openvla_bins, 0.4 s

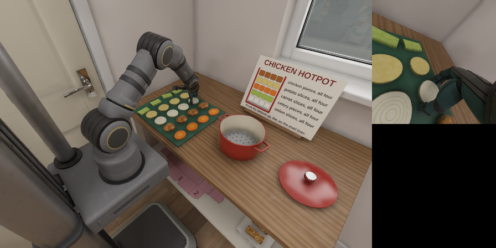R 40 -133 1048, 4 74 67, 28 -65 71, 53, tips 13 7 105, 18 72 106, 3 72 105. Base. Camera 625, -4 -74 -67

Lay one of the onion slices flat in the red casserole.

137 106 87 128 128 128 121 128 128 128 128 128 128 128 128 128 128 128 128
